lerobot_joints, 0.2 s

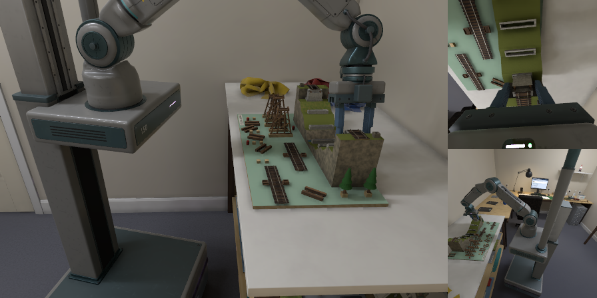R joints -5 49 -3 79 -17 50 88, 687 -30 126, 7 -27 -96, 96 26 0, 53. Torso joints 555. Base. Camera 548 -745 440, -21 86 -47, 97 23 0
{"j1.pos": -4.7, "j2.pos": 49.3, "j3.pos": -3.2, "j4.pos": 78.6, "j5.pos": -17.3, "j6.pos": 50.1, "j7.pos": 88.2, "grip.pos": 48, "t1.pos": 555.5, "forward.pos": 0.0, "left.pos": 0.0, "turn_left.pos": 0.0}

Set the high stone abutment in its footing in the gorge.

{"j1.pos": -4.7, "j2.pos": 49.3, "j3.pos": -3.2, "j4.pos": 78.6, "j5.pos": -17.3, "j6.pos": 50.1, "j7.pos": 88.2, "grip.pos": 49, "t1.pos": 555.4, "forward.pos": 0.0, "left.pos": 0.0, "turn_left.pos": 0.0}
